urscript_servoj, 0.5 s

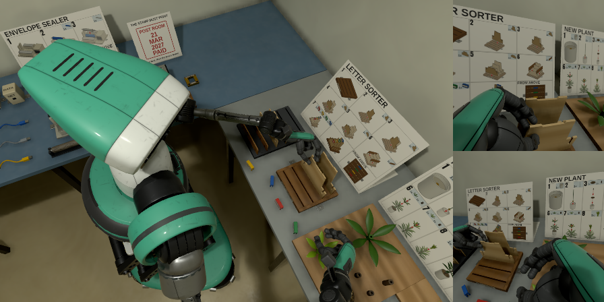R joints -16 46 42 116 94 -74 17, 406 -363 218, 5 71 -70, 100 -7 -1, 19, tips 15 30 124, 23 64 125, 6 64 125, -10 40 66, -21 40 60. L joints 44 14 -48 89 31 -43 63, 574 -114 121, 3 -74 -67, -100 2 -7, 13, tips 15 -33 124, 24 -61 126, 6 -61 125, -10 -41 63, -22 -39 57. Torso joints 244. Base. Camera 86 -406 1058, 21 44 -87, 89 -46 -2
servoj([-0.2750, 0.8041, 0.7405, 2.0282, 1.6466, -1.2868, 0.2966]) # right
rq_move(205) # right
set_thumb([0.015, 0.030, 0.124]) # right
set_index([0.023, 0.064, 0.125]) # right
set_middle([0.006, 0.064, 0.125]) # right
set_ring([-0.010, 0.040, 0.066]) # right
set_little([-0.021, 0.040, 0.060]) # right
servoj([0.7609, 0.2452, -0.8433, 1.5490, 0.5495, -0.7550, 1.1011]) # left
rq_move(222) # left
set_thumb([0.015, -0.033, 0.124]) # left
set_index([0.024, -0.061, 0.126]) # left
set_middle([0.006, -0.061, 0.125]) # left
set_ring([-0.010, -0.041, 0.063]) # left
set_little([-0.022, -0.039, 0.057]) # left
set_torso([0.244])
set_base([0.000, 0.000, 0.0000])

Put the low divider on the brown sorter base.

servoj([-0.2749, 0.8045, 0.7410, 2.0291, 1.6467, -1.2871, 0.2975]) # right
rq_move(207) # right
set_middle([0.006, 0.063, 0.125]) # right
set_little([-0.021, 0.039, 0.059]) # right
servoj([0.7185, 0.5035, -0.7534, 1.7357, 0.7860, -0.7813, 0.9864]) # left
rq_move(207) # left
set_thumb([0.015, -0.030, 0.124]) # left
set_index([0.024, -0.064, 0.126]) # left
set_middle([0.006, -0.064, 0.125]) # left
set_ring([-0.010, -0.040, 0.065]) # left
set_little([-0.021, -0.039, 0.059]) # left
set_base([0.000, 0.000, 0.0001])
